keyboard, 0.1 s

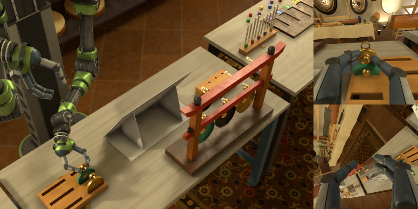R -283 877 899, 65 74 -19, -76 64 -10, 40, tips 0 -28 145, 12 28 147, -12 29 146. L -294 1479 1057, 69 21 -69, -72 16 -67, 25, tips 0 21 146, 12 -20 147, -12 -21 147. Base. Camera 1587, 1 72 69, 100 -1 0

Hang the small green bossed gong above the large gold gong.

L> x15 thumb 0 -6 -3 index 0 4 -2 middle 0 4 -2
